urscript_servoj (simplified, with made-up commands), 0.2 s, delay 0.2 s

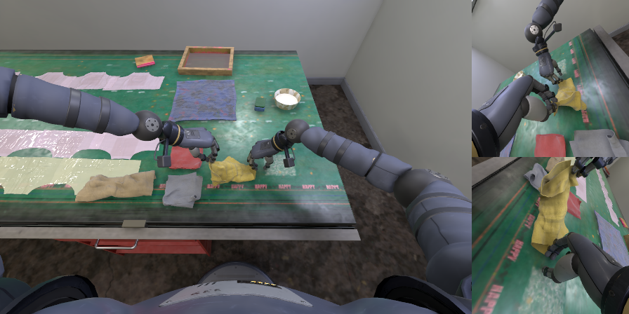R joints 51 34 -72 83 80 -56 -42, 519 -95 866, -1 -8 -100, 17 98 -8, 20, tips 15 29 124, 23 64 125, 6 65 125, -10 40 66, -21 40 60. L joints 109 37 -141 110 -42 6 130, 476 89 985, 5 -12 -99, -33 94 -13, 0, tips 17 -43 122, 24 -54 125, 7 -53 124, -10 -43 56, -22 -42 51. Torso joints 799. Base. Head 0 55. Camera 121 1 1499, 57 0 -82, 0 -100 0
right: servoj([0.8933, 0.5909, -1.2518, 1.4465, 1.4039, -0.9696, -0.7326])
right: rq_move(201)
right: set_thumb([0.015, 0.029, 0.124])
right: set_index([0.023, 0.064, 0.125])
right: set_middle([0.006, 0.065, 0.125])
right: set_ring([-0.010, 0.040, 0.066])
right: set_little([-0.021, 0.040, 0.060])
left: servoj([1.8983, 0.6541, -2.4657, 1.9180, -0.7368, 0.0973, 2.2744])
left: rq_move(255)
left: set_thumb([0.017, -0.043, 0.122])
left: set_index([0.024, -0.054, 0.125])
left: set_middle([0.007, -0.053, 0.124])
left: set_ring([-0.010, -0.043, 0.056])
left: set_little([-0.022, -0.042, 0.051])
set_torso([0.799])
set_base([0.000, 0.000, 0.0000])
set_head([0.0006, 0.9602])

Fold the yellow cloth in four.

right: servoj([0.8924, 0.5906, -1.2537, 1.4451, 1.3991, -0.9688, -0.7307])
right: rq_move(203)
right: set_index([0.023, 0.063, 0.125])
right: set_middle([0.006, 0.064, 0.126])
left: servoj([1.9548, 0.6266, -2.5569, 2.0101, -0.5879, -0.0706, 2.2088])
left: set_thumb([0.018, -0.057, 0.116])
left: set_index([0.022, -0.045, 0.121])
left: set_middle([0.005, -0.046, 0.120])
left: set_ring([-0.010, -0.043, 0.055])
set_base([0.000, 0.000, 0.0001])
